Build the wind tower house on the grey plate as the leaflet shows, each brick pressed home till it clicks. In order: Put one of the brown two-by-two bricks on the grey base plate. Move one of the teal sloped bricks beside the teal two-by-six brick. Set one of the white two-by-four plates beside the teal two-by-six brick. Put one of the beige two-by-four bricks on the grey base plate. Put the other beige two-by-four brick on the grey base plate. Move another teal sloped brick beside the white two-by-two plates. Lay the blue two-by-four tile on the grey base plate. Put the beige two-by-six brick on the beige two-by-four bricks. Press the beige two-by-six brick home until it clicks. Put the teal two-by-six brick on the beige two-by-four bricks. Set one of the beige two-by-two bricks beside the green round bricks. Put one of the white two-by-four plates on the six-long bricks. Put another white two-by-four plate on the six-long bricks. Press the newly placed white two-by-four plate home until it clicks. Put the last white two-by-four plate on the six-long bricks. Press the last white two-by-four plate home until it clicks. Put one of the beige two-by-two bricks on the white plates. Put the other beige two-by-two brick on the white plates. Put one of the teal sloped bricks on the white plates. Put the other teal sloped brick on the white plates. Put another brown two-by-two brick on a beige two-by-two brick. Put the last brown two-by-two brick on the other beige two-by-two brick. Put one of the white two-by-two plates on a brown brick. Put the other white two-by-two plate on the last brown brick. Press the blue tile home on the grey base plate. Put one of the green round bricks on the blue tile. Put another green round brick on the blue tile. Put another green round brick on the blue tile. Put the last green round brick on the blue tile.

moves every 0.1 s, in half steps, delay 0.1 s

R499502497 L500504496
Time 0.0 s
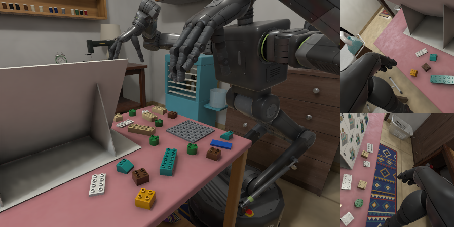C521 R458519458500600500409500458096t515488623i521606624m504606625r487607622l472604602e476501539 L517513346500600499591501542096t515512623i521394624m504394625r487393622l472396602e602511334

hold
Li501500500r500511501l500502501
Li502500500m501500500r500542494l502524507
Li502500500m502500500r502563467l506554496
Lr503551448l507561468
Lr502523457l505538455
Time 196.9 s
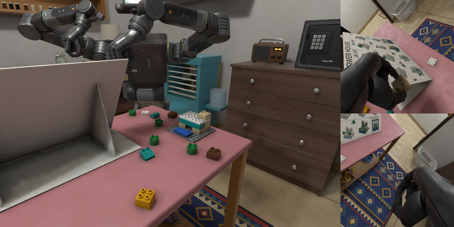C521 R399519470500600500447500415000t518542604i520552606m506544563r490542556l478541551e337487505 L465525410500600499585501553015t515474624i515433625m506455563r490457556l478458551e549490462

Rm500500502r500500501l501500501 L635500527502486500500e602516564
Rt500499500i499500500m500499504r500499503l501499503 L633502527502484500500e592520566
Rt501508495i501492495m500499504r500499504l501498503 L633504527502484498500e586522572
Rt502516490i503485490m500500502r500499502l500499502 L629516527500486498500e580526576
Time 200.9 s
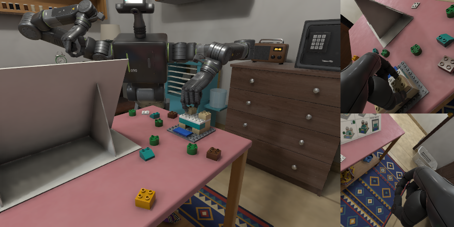C521 R400519470500600500447500415000t517540604i520553607m507545561r490543555l478542550e337487505 L522559422499600500583501555015t515474624i515433625m506455563r490457556l478458551e590512495

Rt501505498i501496498m500499505r500498504l501498504
Rt502513493i502489493r500499503
Rt503518489i503484489m500500501r500500501l500500501 L500510502
Rt502513492i502488492m500500497r500501497l500501498 L500518502
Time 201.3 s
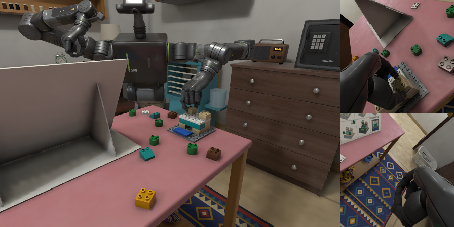C521 R400519470500600500447500415000t517542604i519552606m507544566r490542559l479540554e337487505 L522559422499600500583501555015t515474624i515433625m506455563r490457556l478458551e590512495

Rt502508495i502492495r500501497 L500522502
Rt501503498i501496498m500500497l500501498 L500528502
Rt501498500i501501500m500501497r500501498l500501498 L500524502
Rt500497501i500502501m500501499l500501499
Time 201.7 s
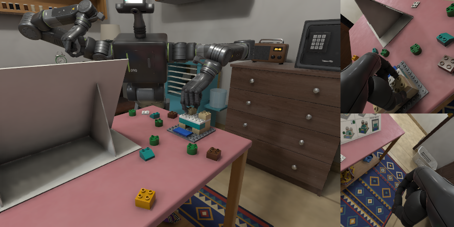C521 R400519471500600500447500415000t517542604i519552606m507544563r490543556l478542551e337487505 L522560422499600500583501555015t515474624i515434624m506455563r490457556l478458551e590512495

Ri500502501m500500502r500500501l501500501
Rt500499500m500499504r500499503l501499503
Rt502509495i502492495m500499504r500498504l501498503 L502522504
Rt503516490i503486490r500499502l500499502 L502518504
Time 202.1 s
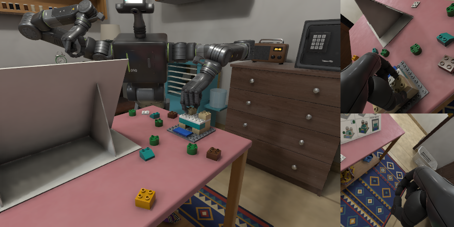C521 R399519470500600500447500415000t517539604i520554607m507544565r490542558l479541552e337487505 L522560422499600499583501555015t515475624i515434624m506455563r490457556l478458551e590512495

Rt503516490i502485489m500501499r499501499l500500499 L502508504
Rt502511494i500491495m500500497r500501497l500501498 L502500504t502476493i504522493
Rt502506497i501495497m500500497 L500500504t501494499i501505499
Rt502501499i501499499m500500497r500501498l500501498 Lt500501500i500499500
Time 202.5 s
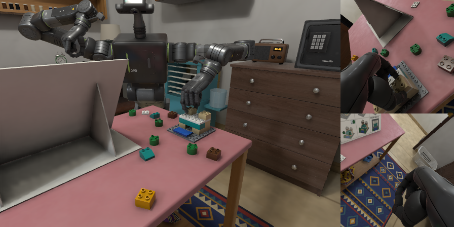C521 R399519470500600500447500415000t516542604i519551606m507544564r490543557l478541552e337487505 L522560422499600500583501555016t515475624i515434625m506455563r490457556l478458551e590512495

Rt501497501i500503501r499501498l500501498 Lt500501500
Rm500501501r499500500l501500500 Lt500502500i500499500
Rm500500503r500499502l501499502 L500502502t500502500i500499500
Rt501505498i501496498m500499505r500499504l501499504 Lt500507500i500494500m500501503r500501502l500501501
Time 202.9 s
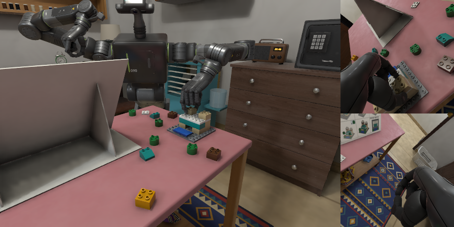C521 R400519470500600500447500415000t517540604i520554607m507545562r490543555l478542550e337487505 L522560422499600500583501555019t515477624i515431625m506455563r490457556l478458551e590512495

Rt502513493i502488493m500499503r500499503 Lt500506500i500491500m500501506r500504504l501502505
Rt503517489i503484489m500500501r500500501l500500501 Lt500503500i500493500r500501505l500501504
Rt502513492i502488492m500500497r500501497l500501498 Li500499500m500500506r500501503l501502504
Rt502508495i502492495r500501497 L500496502m500500505r500499504l500501504
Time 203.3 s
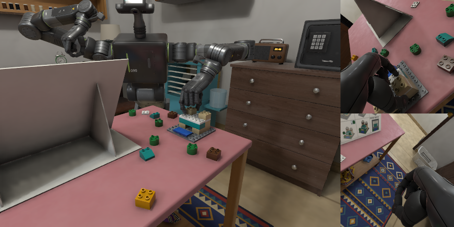C521 R400519470500600500447500415000t517542604i519552606m507544566r490542559l478541554e337487505 L522560422499600501583501555028t515483624i515423625m506456568r490459560l478460555e590512495

Rt501503498i501497498m500500497l500501498 L500484502m500501505l501501504
Rt501498500i501501500m500500497r500501498l500501498 L498470498i500500501r500499503
Rt500497501i500502501m500501499l500500499 L490462488r500500502
Ri500502501m500501502r500500501l501499501 L477464473500498500500t500502500i500498500l500500501e479476466
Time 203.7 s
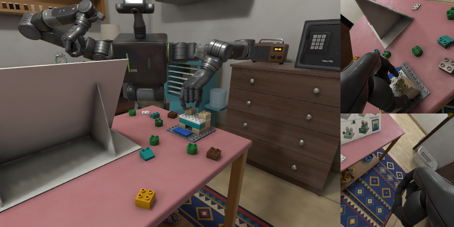C521 R400519470500600500447500415000t517541604i520553606m507544562r490543556l478542551e337487505 L522556422499600500583501555027t515482624i515424625m506457574r490458564l479461559e590511495

Rt500500501i500501500m500500504r500498503l501498503 L457480441500496500500i500498500r500501501e460474439
Rt502509495i502492495m500499504r500498504l501499503 L438498415500494500500r500501501e438478411
Rt503516490i503485490r500499502 L426508400500494498500
Rt503516489i502485490m500500499r500501499l500501499 L423508398498494498500r500501501
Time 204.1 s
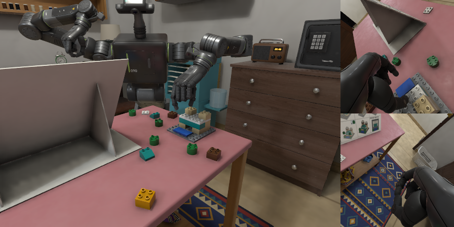C521 R400519470500600500447500415000t518542604i523552606m507544566r490541559l478541553e337487505 L512553408499600501582500557029t515484624i515422625m506457574r490459565l479461560e583507484

Rt502511493i499491494m500500497r500501497l500501498 L421508398498494500500
Rt502506497i501495497 L423510398498492500500e396498417
Rt502501499i501499499m500500497r500501498l500501498 L423510396498492500500e386500425
Rt501497501i500503501r500501498l500501498 L428514402496494500500
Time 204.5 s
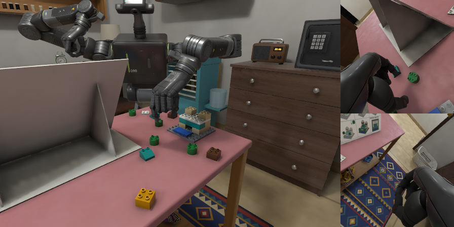C521 R400519470500600500447500415000t517542604i521552606m507544563r490542556l478542551e337487505 L496554387499600501579500561030t515484624i515422625m506457574r490460566l479461560e564507465

Rm500501500r499500500l501500500 L440532419496496498500
Rm500500503r500499502l501499502 L457546441498496498500
Rt501504498i501496498m500500505r500499504l501498504 L475552465498496500500
Rt502512493i502488493r500499503 L490548484
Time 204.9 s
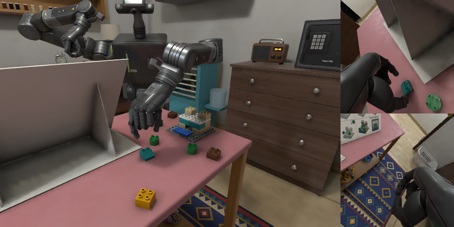C521 R399519470500600500447500415000t517540605i520554607m507544564r490542557l478542552e337487505 L485560372500600501577499563030t515484624i515422625m506457574r490460566l479461560e543511454

Rt503518489i503484489m500500501r500500501l500500501 L500530496
Rt502513492i502488492m500500497r500501497l500501498
Rt502508495i502492495r500501497
Rt501503498i501496498m500500497l500501498
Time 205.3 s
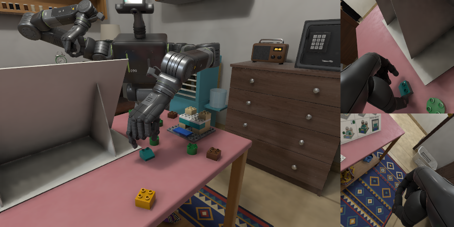C521 R399519470500600500447500415000t517542604i519552606m507544565r490543557l478541552e337487505 L484565370500600500577500564030t515484624i515422625m506457574r490460566l479461560e540515453

Rt501499500i501501500m500500497r500501498l500501498
Rt501497501i501502501m500501499
Ri500502501m500500502r500500501l501499501
Rt500499500i500500501m500500504r500499503l501498503 L502502504
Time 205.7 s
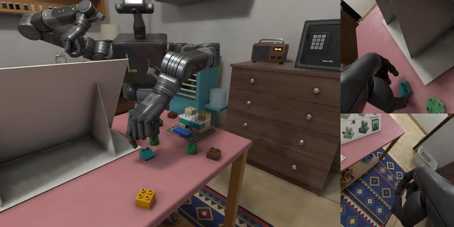C521 R399519470500600500447500415000t517540604i520554607m507545562r490543555l478542550e337487505 L484565370500600500577500564030t515484624i515422625m506457574r490460566l479461560e540515453

Rt501508495i501492495m500499504r500498504
Rt502516491i503485490m500500502r500499502
Rt502516490i502486489m500501499r500500499l500501499
Rt502511494i501491494m500500497r500501497l500501498
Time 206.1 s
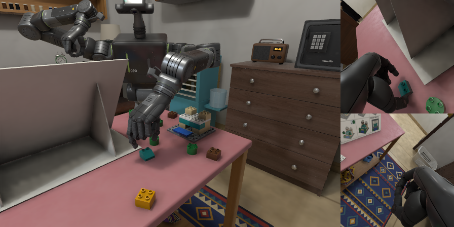C521 R399519470500600500447500415000t517542604i520552606m507544566r490542559l479540553e337487505 L484565370500600500577500564030t515484624i515422625m506457574r490460566l479461560e540515453

Rt502506497i502495497m500500497
Rt502501499i501499499m500500497r499501498l500501498 L502512500
Rt501497501i500502501m500501497r499501498l500501498 L500528500500498500500
Ri498503501m500501500r499500500l501500500 L500538500
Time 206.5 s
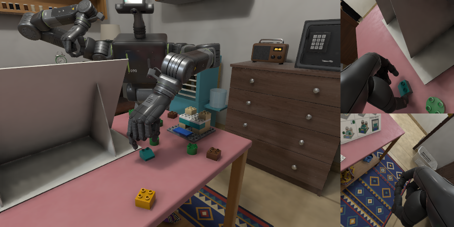C521 R399519470500600500447500415000t517542604i521552606m507545562r490543556l478542551e337487505 L485567370500600500577500564030t515484624i515422625m506457574r490460566l479461560e540515453

Rm500500503r500499502l501499502 L500534500
Rt501505498i501496498m500499505r500499504l501499504 L502520502
Rt502513493i502488493 L502510502
Rt503518489i503484489m500500501r500500501l500500501 L502502502
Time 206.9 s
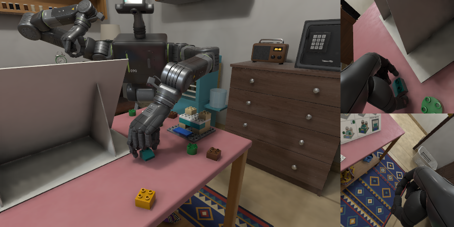C521 R399519470500600500447500415000t518541604i520553606m507544565r490542558l479541553e337487505 L484572370500600500576500565030t515484624i515422625m506457574r490460566l479461560e539519453

Rt502513492i502488492m500500497r500501497l500501498 Lt500499500i500501500
Rt502508495i503492495r500501497 Lt500495500i500505500
Rt501503498i502496498m500500497l500501498
Rt501498500i501501500m500501497r500501498l500501498 Lt500496500i500506500
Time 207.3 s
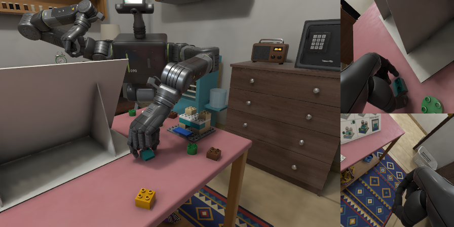C521 R399519470500600500447500415000t517542604i519552606m507544563r490543557l478542552e337487505 L484572370500600500576500565026t515482624i515425626m506457574r490460566l479461560e540519453

Rt500497501i500502501m500501499l500500499 Lt500497500i500506500
Rm500500502r500499501l501499501 Lt500497500i500506500
Rt500499500m500499505r500498503l501498503 Lt500497500i500506500
Rt501509495i502492495r500499504l501499503 Lt500496500i500506500
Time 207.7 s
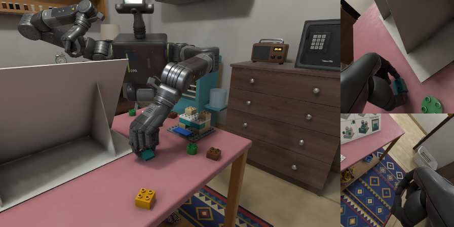C521 R399519470500600500447500415000t517539605i519554607m507545563r490543556l478542551e337487505 L484572370500600500576500565019t515478624i515432626m506457574r490460566l479461560e540519453

Rt502516490i503486490r500500502 Lt500496500i500506500
Rt503516490i502485489m500500499r500501499l500501499 Lt501491498i502510497r500500499l500500499
Rt502511494i500491495m500500497r500501497l500501498 Lt502478493i504523491m500500497r500500497l501499498
Rt502506497i501495497 Lt504465487i506533484l501500497
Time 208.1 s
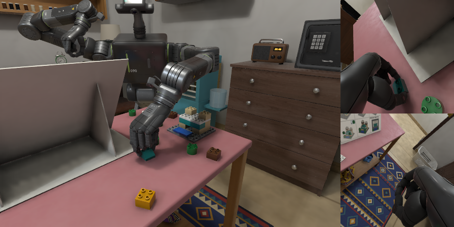C521 R399519470500600500447500415000t516542604i520552606m507544565r490542558l478541553e337487505 L484572370500600500576500565016t515477624i515435626m506457574r490460566l478461559e540519453

Rt502501499i501499499m500500497r500501498l500501498 Lt504464486i506533484m500500497r500500497l501499497
Rt501497501i500502501m500501497r500501498l500501498 Lt504464486i506533484m500500497r500500497
Rt501497501i499502501m500501500r499500500l501500500 Lm500500497r500500497l500500498
Rm500500503r500499502l501499502 Lm500500497r500500497l500500498
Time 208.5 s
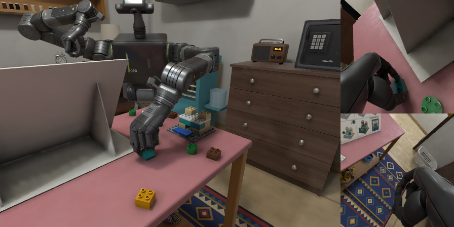C521 R399519470500600500447500415000t517540604i520553607m507545561r490544555l478543550e337487505 L484572370500600500576500565014t515476624i515436625m506457570r490460562l479460556e540519453

Rt501505498i501496498m499499505r500498504l501498504 Lm500500497r500500497l500500498
Rt502513493i502489493
Rt503518489i503484489m500500501r500500501l500500501 L502494504m500500497r500499498l500499498e498486500
Rt503513492i503488492m500500497r500501497l500501498 L508476510
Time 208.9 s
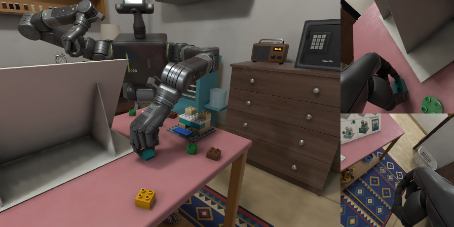C521 R399519470500600500447500415000t517542604i519552606m506544566r490542559l479541554e337487505 L484572370500600500576500565014t515475624i515436625m507457566r490460559l479460553e540519453

Rt502508495i502492495r500501497 L523460523500498500500
Rt501503498i501496498m500500497l500501498 L549456551m500499498r499499499l500499499
Rt501498500i501501500m500501497r500501498l500501498 L572460572500496500500
Rt500497501i500502501m500501499 L584464586500494500500
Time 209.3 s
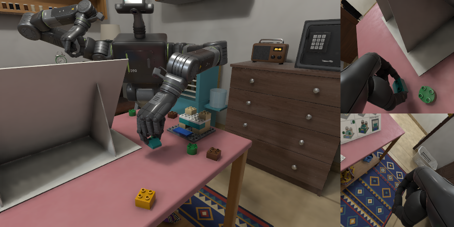C521 R399519470500600500447500415000t517542604i519552606m506544563r490543556l478542551e336487505 L489566375500600500576500565014t515475624i515436625m507456564r490459557l478459552e548513456

Ri500502501m500500502r500500501l501499501 L586466590m500499499r500499499e608468573
Rt500499500m500499505r500499503l501498503 L588466592502496500500e598472578
Rt502509495i502492495m500499505r500498504l501498504 L586466592502496500500e590480584
Rt503516490i503486490m500500502r500499502l500500502 L584468588502494500500e580490586
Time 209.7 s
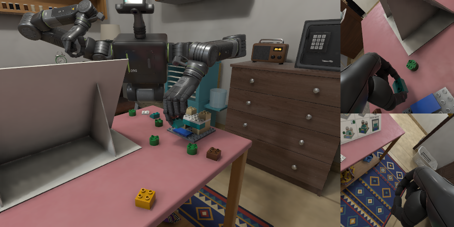C521 R400519470500600500447500415000t517539605i520554607m506544564r490543557l478541552e337487505 L506558392500600499573500568015t515475624i515436625m507455562r490458556l478458551e571507470

Rt503516490i502485489m500501499r500501499l500501499 L576478580e568498582
Rt502511493i500491494m500500497r500501497 L555502557502498500500
Rt502506497i501495497m500500497l500501498 L531522533
Rt502501499i501499499m500500497r499501498l500501498 L512520514
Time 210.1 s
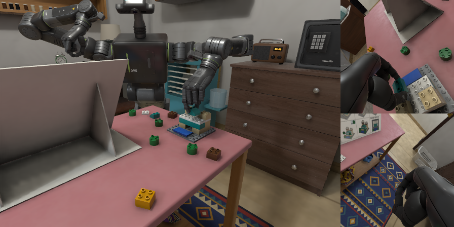C521 R400519470500600500447500415000t516542604i519552606m506544565r490543557l478541552e337487505 L521554407500600499571501570015t515475624i515436625m507455562r490458556l478458551e585507486

Rt501497501i500503501m500501497r499501498l500501498
Rm500501500r499500500l501500500
Rm500500503r500499502l501499502
Rt501504498i501495498m500499505r500499504l501498503
